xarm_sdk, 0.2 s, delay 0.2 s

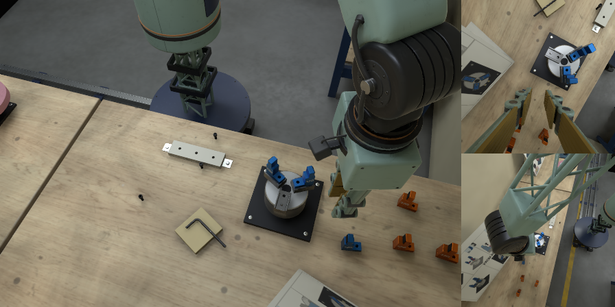R 649 -668 147, -1 1 -100, -32 95 2, 30. Camera 582 -992 778, -22 48 -85, 95 32 -6
arm.set_servo_cartesian([648.7, -667.8, 147.5, 179.0, -0.5, -161.0])
arm.set_gripper_position(145)

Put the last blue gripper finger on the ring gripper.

arm.set_servo_cartesian([688.5, -696.8, 106.5, 180.0, 0.1, -167.7])
